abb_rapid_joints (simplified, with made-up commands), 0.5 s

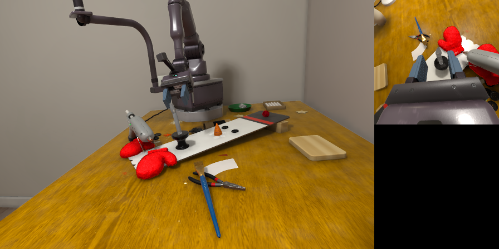R joints 53 34 4 136 -5 -47 7, 289 -312 911, 61 -59 -53, -74 -66 -13, 46. Camera 856 -661 1023, -80 54 -28, 58 81 -10
MoveAbsJ [52.9,34.0,4.1,135.7,-4.9,-47.2,6.9], v10, fine, tool0;
g_MoveTo 46.3;

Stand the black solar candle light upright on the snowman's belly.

MoveAbsJ [50.2,21.8,0.8,140.2,-7.2,-39.9,10.8], v150, fine, tool0;
